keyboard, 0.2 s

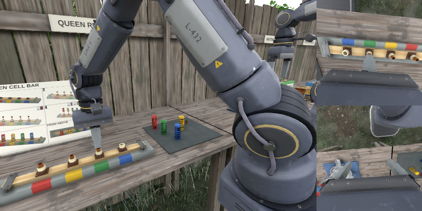R 527 74 673, 0 100 0, -89 0 -46, 110. L -211 258 442, 0 100 0, -89 0 -46, 0. Base. Camera 339, -1 28 96, 100 3 0

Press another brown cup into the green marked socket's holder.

L> f5 w1
